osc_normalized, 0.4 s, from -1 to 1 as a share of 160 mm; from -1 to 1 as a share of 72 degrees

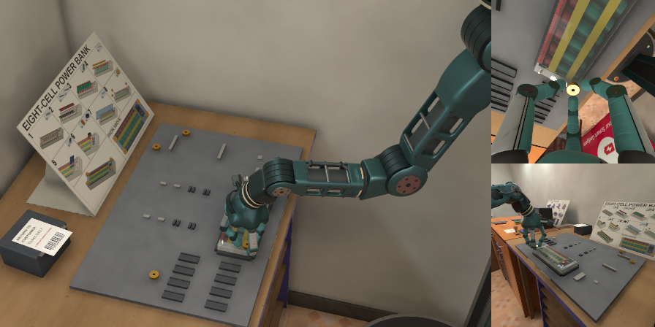R 499 183 59, -1 -1 -100, -100 -5 1, 27, tips 0 -22 152, 19 11 153, -19 11 153. Base. Camera 182 1149 1267, 23 -69 -68, -95 -31 0

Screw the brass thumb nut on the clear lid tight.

[0.003, 0.000, 0.001, 0.000, -0.001, 0.068, 0.63, 0.000, 0.000, 0.000, 0.000, 0.000, 0.000, 0.000, 0.000, 0.000, 0.000, 0.000, 0.000]
